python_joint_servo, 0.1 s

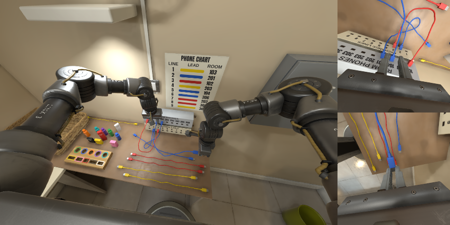R joints 92 17 -114 116 -68 -8 101, 420 -127 989, 0 0 -100, 100 -5 0, 10. L joints 91 21 -109 90 -66 -8 -20, 587 156 1006, 18 -4 -98, -3 100 -5, 25. Torso joints 876. Base. Camera 130 10 1574, 69 9 -72, 12 -99 0
right.servo_j([1.609, 0.291, -1.981, 2.031, -1.194, -0.140, 1.755])
right.gripper.move(0.010)
left.servo_j([1.594, 0.360, -1.899, 1.563, -1.145, -0.133, -0.343])
left.gripper.move(0.025)
torso.move(0.876)
base.move(0.000, 0.000, 0.000)

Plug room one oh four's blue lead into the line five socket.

right.servo_j([1.609, 0.292, -1.982, 2.028, -1.193, -0.139, 1.751])
right.gripper.move(0.000)
left.servo_j([1.596, 0.377, -1.829, 1.616, -1.199, -0.047, -0.166])
